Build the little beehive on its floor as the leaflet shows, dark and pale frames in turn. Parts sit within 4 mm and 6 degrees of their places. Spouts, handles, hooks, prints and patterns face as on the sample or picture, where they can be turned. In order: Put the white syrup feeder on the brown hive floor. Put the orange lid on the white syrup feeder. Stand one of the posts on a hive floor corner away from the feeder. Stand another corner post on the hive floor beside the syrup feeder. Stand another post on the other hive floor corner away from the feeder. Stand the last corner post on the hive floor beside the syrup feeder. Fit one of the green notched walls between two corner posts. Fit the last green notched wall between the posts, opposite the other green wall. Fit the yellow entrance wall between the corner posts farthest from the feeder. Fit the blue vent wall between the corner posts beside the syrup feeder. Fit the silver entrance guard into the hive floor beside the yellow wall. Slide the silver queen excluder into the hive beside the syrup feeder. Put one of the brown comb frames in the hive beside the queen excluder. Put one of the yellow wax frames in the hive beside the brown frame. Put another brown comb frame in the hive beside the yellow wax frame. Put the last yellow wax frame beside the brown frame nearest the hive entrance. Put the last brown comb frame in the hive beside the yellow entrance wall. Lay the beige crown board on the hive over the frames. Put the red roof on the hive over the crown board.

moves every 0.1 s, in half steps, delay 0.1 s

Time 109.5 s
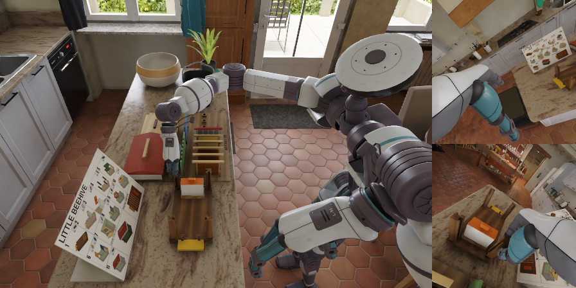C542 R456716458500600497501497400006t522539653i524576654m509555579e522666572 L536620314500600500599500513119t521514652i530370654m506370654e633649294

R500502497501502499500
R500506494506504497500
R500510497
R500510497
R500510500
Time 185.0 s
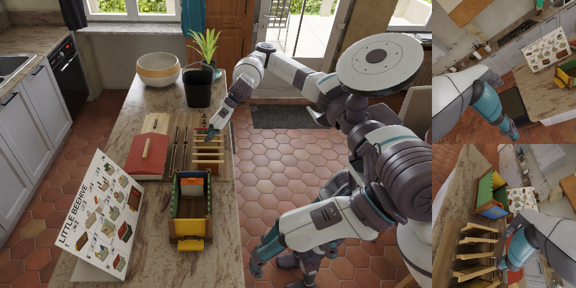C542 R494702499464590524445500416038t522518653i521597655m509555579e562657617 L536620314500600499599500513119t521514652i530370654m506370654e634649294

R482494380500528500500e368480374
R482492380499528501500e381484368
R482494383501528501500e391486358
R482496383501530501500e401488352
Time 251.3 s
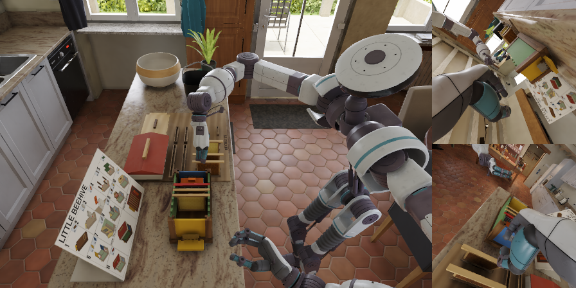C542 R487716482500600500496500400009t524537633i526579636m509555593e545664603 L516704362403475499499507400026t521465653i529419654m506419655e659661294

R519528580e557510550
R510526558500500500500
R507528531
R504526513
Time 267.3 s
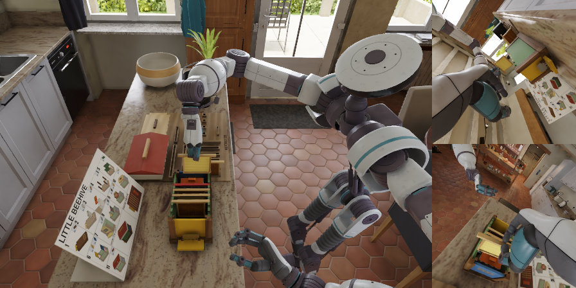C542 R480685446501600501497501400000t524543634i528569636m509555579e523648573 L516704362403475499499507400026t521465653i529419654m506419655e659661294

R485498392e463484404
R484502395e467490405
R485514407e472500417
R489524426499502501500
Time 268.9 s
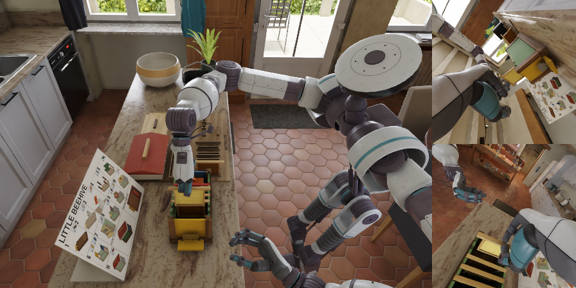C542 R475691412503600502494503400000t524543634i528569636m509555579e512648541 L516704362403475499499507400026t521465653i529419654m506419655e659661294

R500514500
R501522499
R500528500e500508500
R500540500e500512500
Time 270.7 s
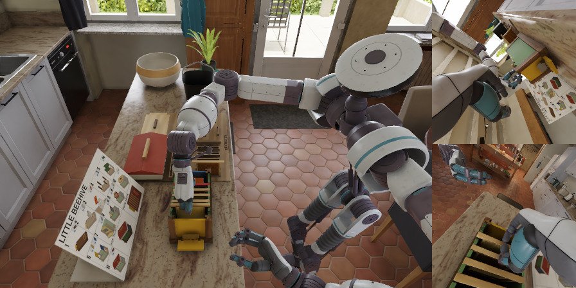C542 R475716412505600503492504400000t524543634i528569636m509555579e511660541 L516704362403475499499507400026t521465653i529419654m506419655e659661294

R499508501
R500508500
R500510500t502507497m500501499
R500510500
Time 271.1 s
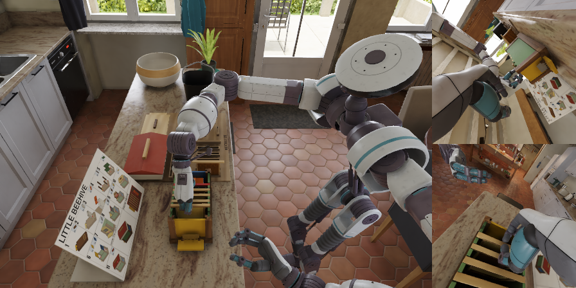C542 R474718412505600503492504400000t524543634i528569636m509555579e511661541 L516704362403475499499507400026t521465653i529419654m506419655e659661294

R500510500
R500510500
hold
R500502500
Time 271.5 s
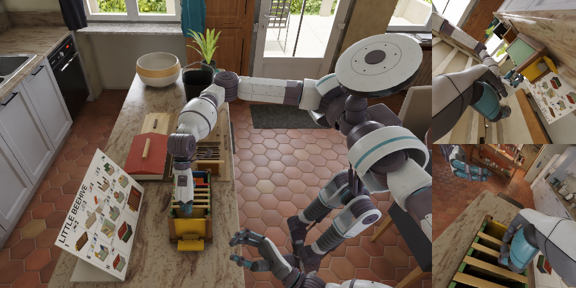C542 R474719412505600503492504400000t524543634i528570636m509556578e511662541 L516704362403475499499507400026t521465653i529419654m506419655e659661294

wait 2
Rt501503499i500498499
R500498500t501500500i500499500
Rt500499500i500501500
hold
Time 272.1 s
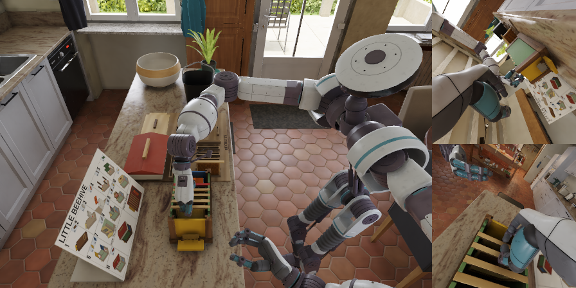C542 R474719412505600503492504400000t525543634i527570636m509556578e511662541 L516704362403475499499507400026t521465653i529419654m506419655e659661294

R500498500t500498500i500502500
R500496500t500496500i499506500m500499506
R500490500t500495500i499508500m500497509
R500486500m500498509
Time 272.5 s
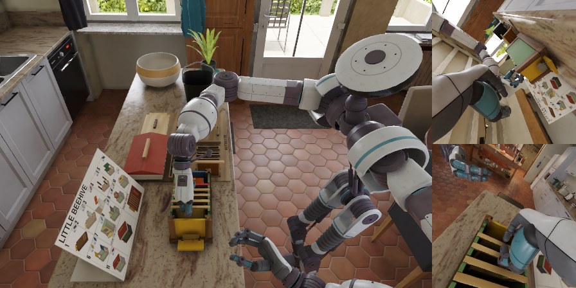C542 R474719412505600503492504400004t524540634i527574636m509555582e511662541 L516704362403475499499507400026t521465653i529419654m506419655e659661294

R500480500t500499500m500500507e499484499
R501476501501500499500m500501505e500482500
R501472504i500500499m500501504e500482500
R502468511i500500499e504484510
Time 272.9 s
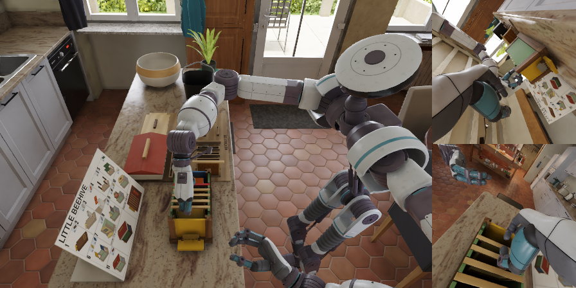C542 R475715412506600504492504400008t524538634i526579636m509554591e511660541 L516704362403475499499507400026t521465653i529419654m506419655e659661294

R505472526t500499500i500501500e506486524
R508474541e511488541
R514482563499498501500e516494561
R518486579e524496579
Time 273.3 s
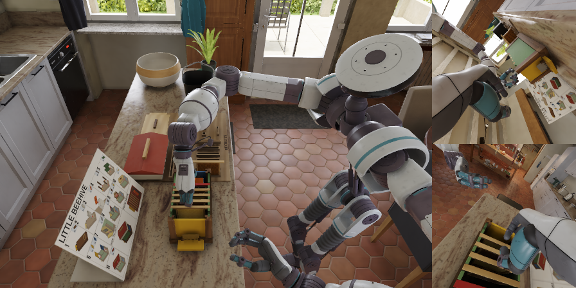C542 R476709418506600504492504400009t524537634i526579635m509555593e512657546 L516704362403475499499507400026t521465653i529419654m506419655e659661294

R522496597499498501500e532504593
R524500606499498501500e538508601
R525506613499498501500e545510602
R527512614499498501500e552512604
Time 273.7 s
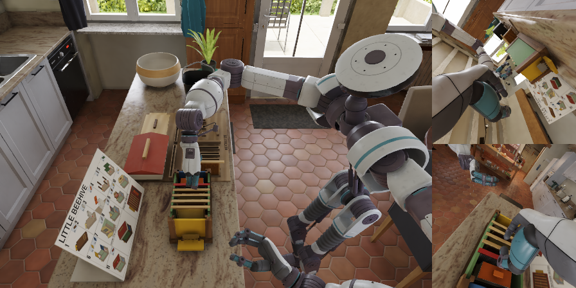C542 R480708438503600502494502400010t524537634i526579636m509555593e518657564 L516704362403475499499507400026t521465653i529419654m506419655e659661294

R527512614499498501500e558514601
R527518614499496501500e563516597
R525520610e564516590
R523522604499498501500e565514582
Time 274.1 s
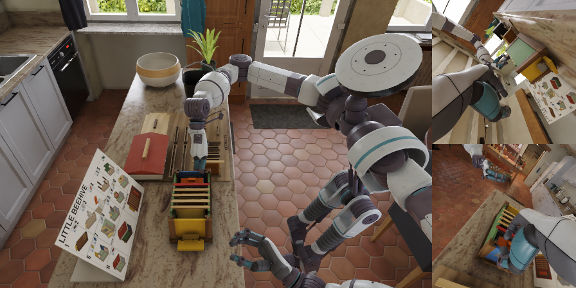C542 R486711464501600500496500400010t524537634i526579636m509555593e533660590 L516704362403475499499507400026t521465653i529419654m506419655e659661294

R520528593e561516572
R518530579499498499500e553516557
R513536559e541516541
R508538541
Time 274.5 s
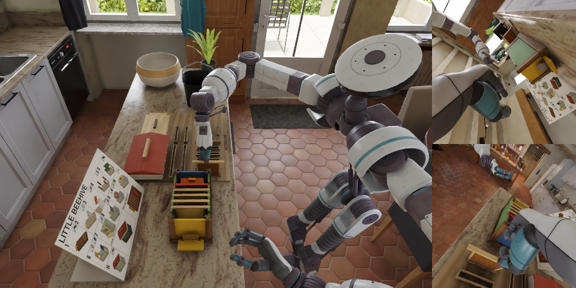C542 R489717479500600499497499400010t524537634i526579636m509555593e543663601 L516704362403475499499507400026t521465653i529419654m506419655e659661294

R505534523
R501528510
R500516500501500501500
hold
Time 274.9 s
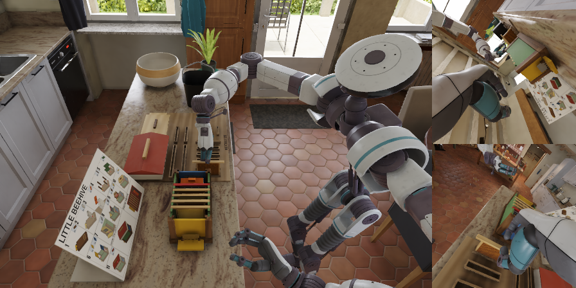C542 R490723484501600499497499400010t524537634i526579636m509555593e547666605 L516704362403475499499507400026t521465653i529419654m506419655e659661294

R500500500
hold
hold
hold
R501512499
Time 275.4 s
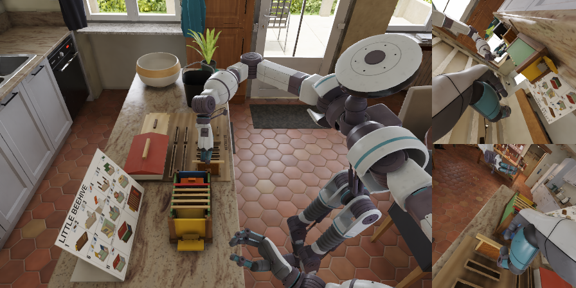C542 R490723484500600500497500400010t524537634i526579636m509555593e547666605 L516704362403475499499507400026t521465653i529419654m506419655e659661294

R503522497t500502500i500498500
R501528499t500506500i500495500
R500522500i500495500
R500516500i501495500
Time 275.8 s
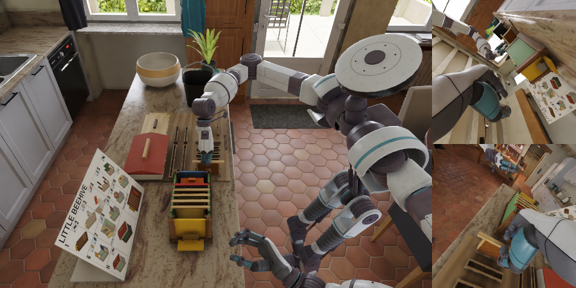C542 R490727484500600500497500400004t524541634i526576636m509555593e547668605 L516704362403475499499507400026t521465653i529419654m506419655e659661294

R500508500t500502500i501495500
Rt500502500i501495500
Rt500503500i500495500
Rt500500499i500498500
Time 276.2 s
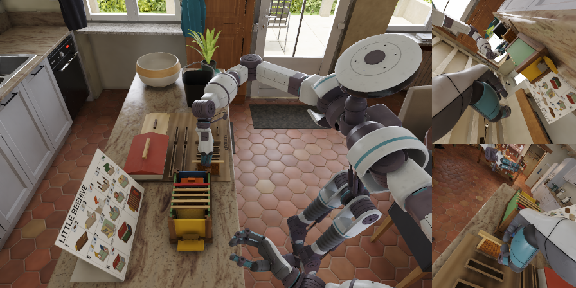C542 R490729484500600500497500400000t524543634i527570636m509555593e547668605 L516704362403475499499507400026t521465653i529419654m506419655e659661294

Rt500502498i500498498
R500502500t501504497i501496497m500499497
Rt501506497i501495497m500499496
R500494500
R500486500t501506497i501494497m500500496
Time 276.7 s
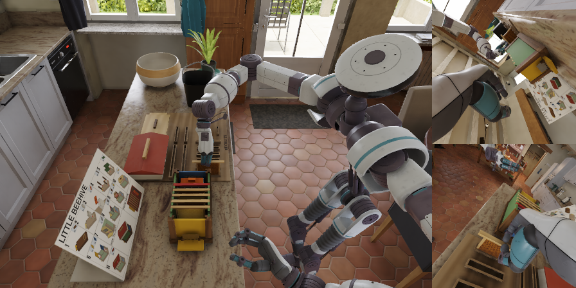C542 R490729484500600500497500400000t524543633i527570636m509554590e547668605 L516704362403475499499507400026t521465653i529419654m506419655e659661294

R500470500m500500496e499482499
R500458500m500500496
R499440496m500500496
R499426493501500499500
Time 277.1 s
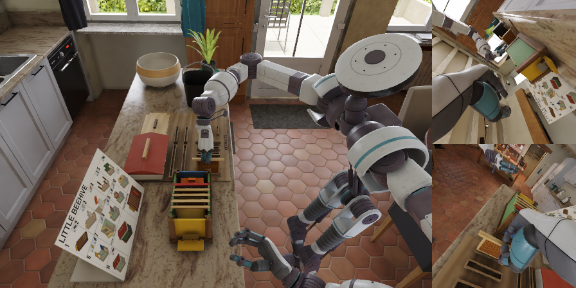C542 R490724484500600500497500400000t524543633i527570636m509554585e547666605 L516704362403475499499507400026t521465653i529419654m506419655e659661294

R496414487m500500496
R494416481e484464485
R495426474e481466482
R494432470m500501498e477468475
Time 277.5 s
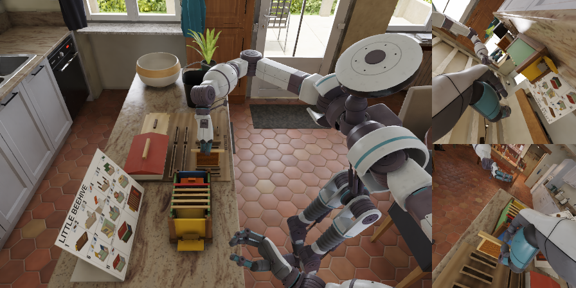C542 R490708481500600500497500400000t524543633i527570636m509554581e545660603 L516704362403475499499507400026t521465653i529419654m506419655e659661294

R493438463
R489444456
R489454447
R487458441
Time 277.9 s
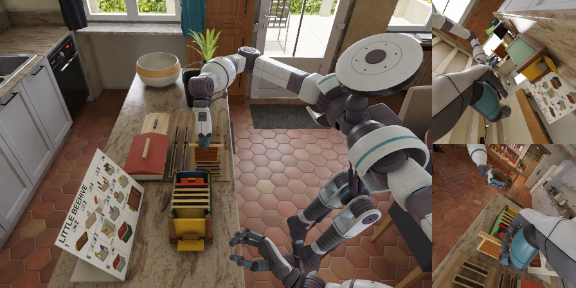C542 R488695474500600500497500400000t524543633i527570636m509555579e539655597 L516704362403475499499507400026t521465653i529419654m506419655e659661294

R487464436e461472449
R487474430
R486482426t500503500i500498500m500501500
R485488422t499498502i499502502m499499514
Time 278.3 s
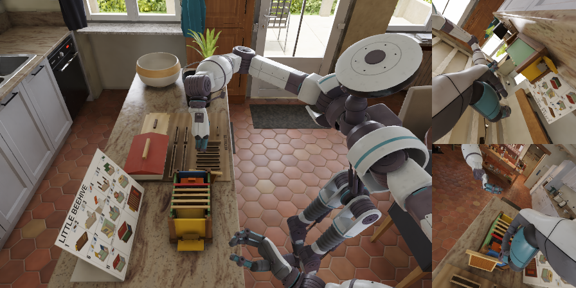C542 R486687461501600501497501400000t525548631i528565633m509555579e531650587 L516704362403475499499507400026t521465653i529419654m506419655e659661294

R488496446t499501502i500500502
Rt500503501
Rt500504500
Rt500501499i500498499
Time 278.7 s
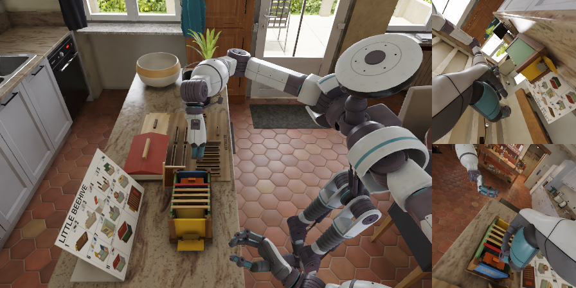C542 R483686450501600501497501400000t524548633i528566636m508554592e525649577 L516704361403475499499507400026t521465653i529419654m506419655e659661294

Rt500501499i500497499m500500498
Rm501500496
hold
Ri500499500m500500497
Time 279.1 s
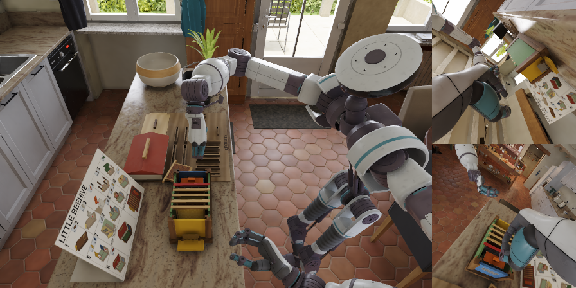C542 R484686451500600500497500400000t524549633i528565636m508554590e526649578 L516704362403475499499507400026t521465653i529419654m506419655e659661294

Rt500495507i498508509m500500499
Rt499477518i495530519m500500501
Rt498454520i494546518m500500503
Rt498449511i497550506m500500505
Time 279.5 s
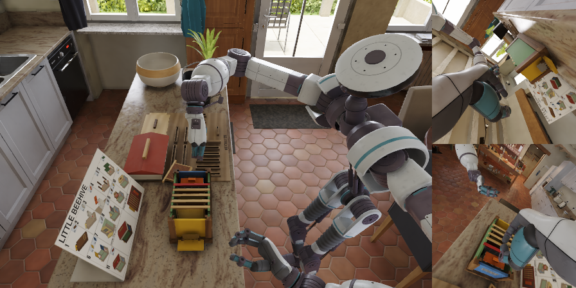C542 R484686450500600500497500400004t524541642i525577647m509554588e526649578 L516704362403475499499507400026t521465653i529419654m506419655e659661294

Rt500462501i499531499
Rt499481497
Rt499492498i500506498
hold
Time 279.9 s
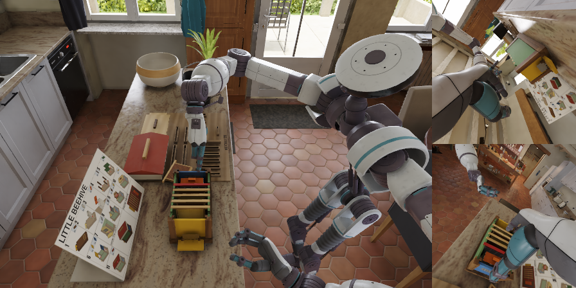C542 R484686450500600500497500400081t522489653i521626654m509554593e526649578 L516704362403475499499507400026t521465653i529419654m506419655e659661294

Ri500503499
R494502505
R485506514
R469514528500504500500
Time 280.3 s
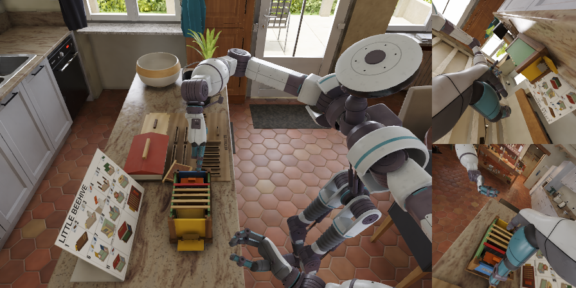C542 R483686451500600500497500400086t521486652i521630652m509554593e526649578 L516704362403475499499507400026t521465653i529419654m506419655e659661294

R454522542500506500500
R443526553500510500500
R437530558500512500500e513512523
R437534558500514500500e513512520
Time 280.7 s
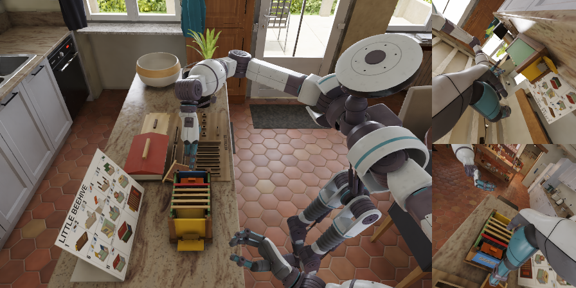C542 R475690458501600500493500400086t521486652i521630653m509554593e527653581 L516704362403475499499507400026t521465653i529419654m506419655e659661294

R441536554500512500500e512516519
R450540549501510501500e511518517
R454546545501510501500e508520514
R457546539501510501500e508520512
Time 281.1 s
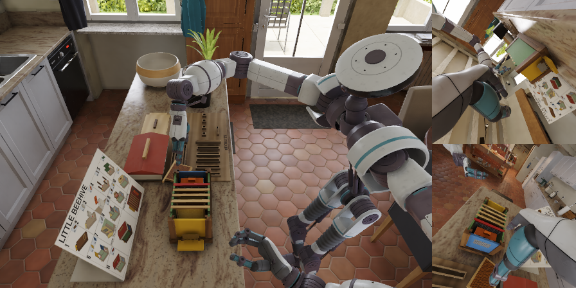C542 R463697470501600500485500401086t521486652i521630653m509554593e530656585 L516704362403475499499507400026t521465653i529419654m506419655e659661294

R459548535499512501500e507518510
R466556531500510500500
R472560529500510500500
R474560524500510503500
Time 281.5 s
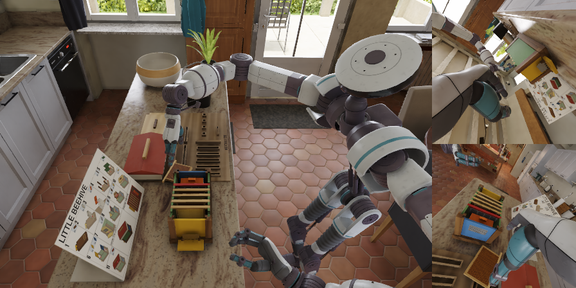C542 R454709478501600500477500403086t521486652i521630653m509554593e531661587 L516704362403475499499507400026t521465653i529419654m506419655e659661294

R475570523500512503500
R482578519e504526504
R485576514500504500500
R491572508
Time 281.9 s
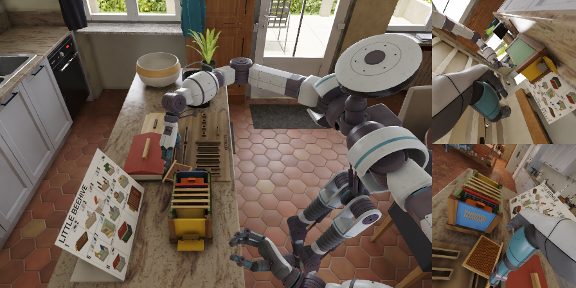C542 R450724482500600500471500404086t521486652i521630653m509554593e532667588 L516704362403475499499507400026t521465653i529419654m506419655e659661294

R494572505500502500500
R497558503
R500540500
R500518500
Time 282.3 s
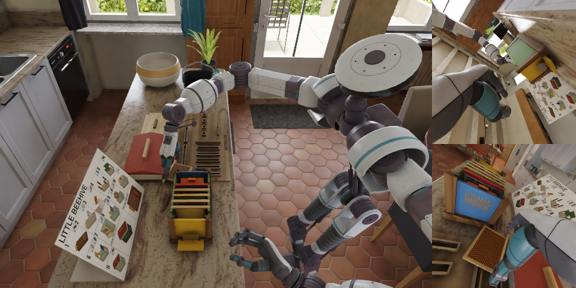C542 R448737483501600500470500405086t521486652i521630653m509554593e532673588 L516704362403475499499507400026t521465653i529419654m506419655e659661294

hold
R500500500
hold
hold
hold
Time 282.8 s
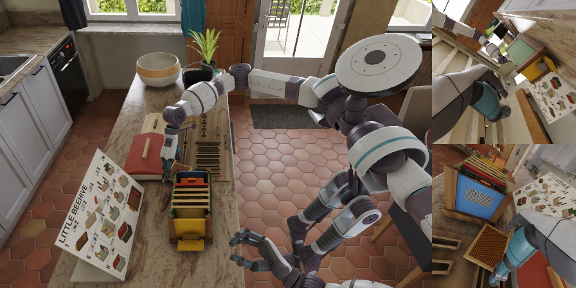C542 R448738483501600500469500405086t521486652i521630653m509554593e532674588 L516704362403475499499507400026t521465653i529419654m506419655e659661294

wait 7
R500502500
R500508500e499494499
R500512500e499496499
R500512500
R501514499
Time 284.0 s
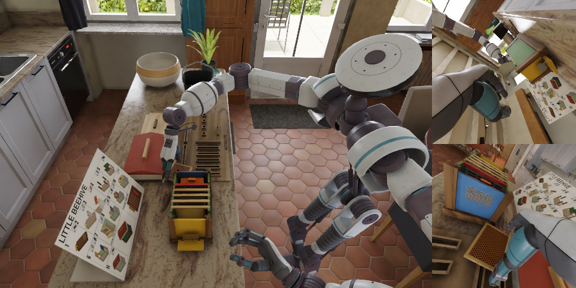C542 R448739483500600500469500405086t521486652i521630653m509554593e532673588 L516704362403475499499507400026t521465653i529419654m506419655e659661294

R500512500
R500512500501500501500
R500512500
R500512500
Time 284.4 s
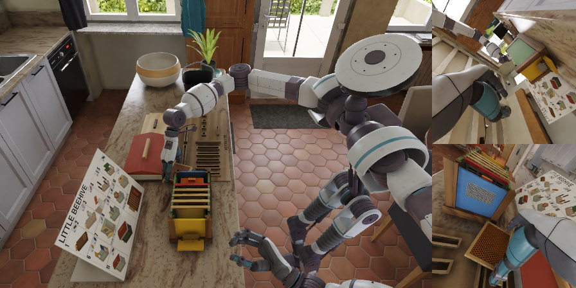C542 R448742483500600500469500405086t521486652i521630653m509554593e532674587 L516704362403475499499507400026t521465653i529419654m506419655e659661294

R500510500
R500510500
R500506500
R500506500
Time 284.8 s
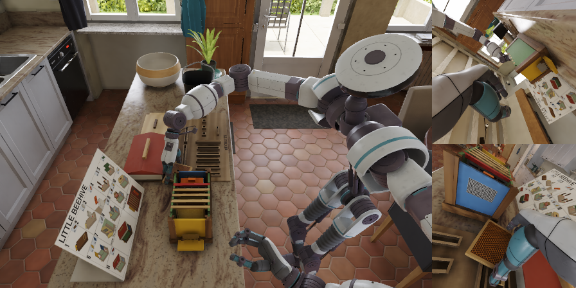C542 R448744483500600500469500405086t521486652i521630653m509554593e532675587 L516704362403475499499507400026t521465653i529419654m506419655e659661294

hold
hold
hold
Rt500501500i500497501
Rt500504501i500490502
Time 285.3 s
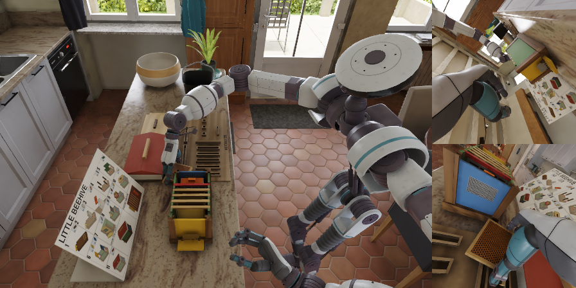C542 R448745483500600500469500405085t521486652i521629653m509554593e532675587 L516704362403475499499507400026t521465653i529419654m506419655e659661294

Rt500506502i500489502
Rt500508501i500492501
Rt500505501i500499500
Rt500507502i500495502m500500498
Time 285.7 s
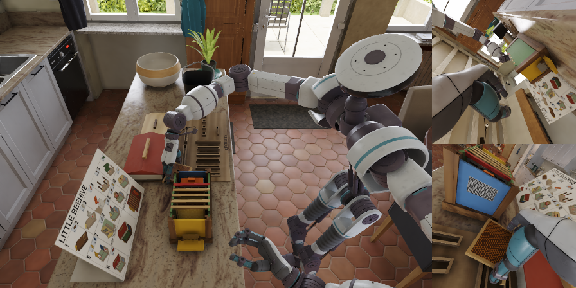C542 R448745483500600500469500405077t521491653i521621654m509554593e532675587 L516704362403475499499507400026t521465653i529419654m506419655e659661294

Rt500507502i500493502m500499496
Ri500491502
Ri500492501m500500496
Rm500500496
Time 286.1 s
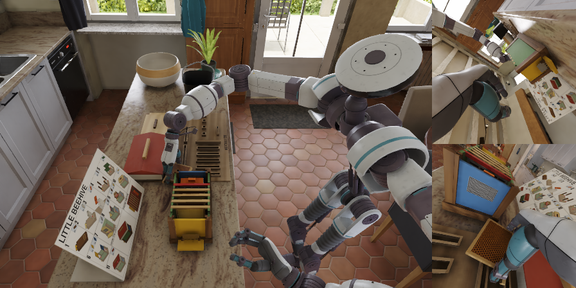C542 R448745483500600500469500405076t521490653i521621655m509553589e532675587 L516704362403475499499507400026t521465653i529419654m506419655e659661294

hold
Rm500500496
hold
Rm500500497
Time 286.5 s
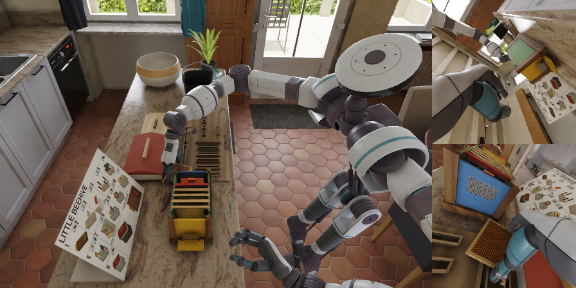C542 R448745483500600500469500405076t521491653i521621654m509554584e532675587 L516704362403475499499507400026t521465653i529419654m506419655e659661294

R501500504500498500500m500501497
R502498509500494500500
R502498511500492500500
R502498511499490499500
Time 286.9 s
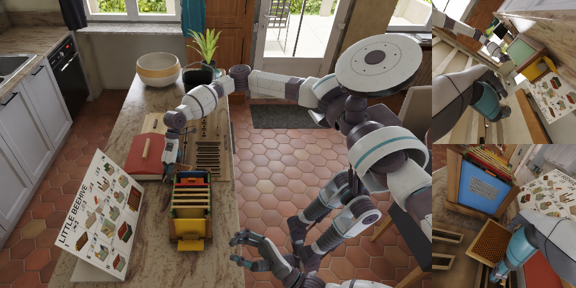C542 R449745484500600501472500404077t521491653i521621654m509555581e532676587 L516704362403475499499507400026t521465653i529419654m506419655e659661294

R502500511499488499500
R504500510500488500500
R504498510500488500500
R504498513500488500500
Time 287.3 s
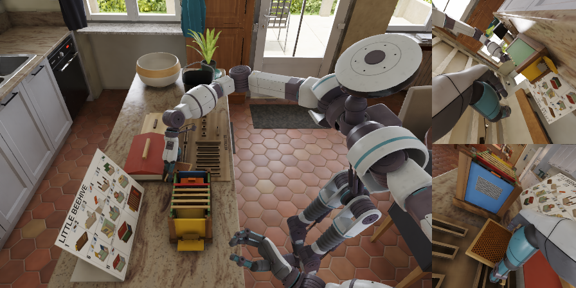C542 R449745486500600500480500402077t521491653i521621654m509555581e533677588 L516704362403475499499507400026t521465653i529419654m506419655e659661294

R504500513500486500500
R502500511500486500500
R502500511500486500500
R502500511500488500500
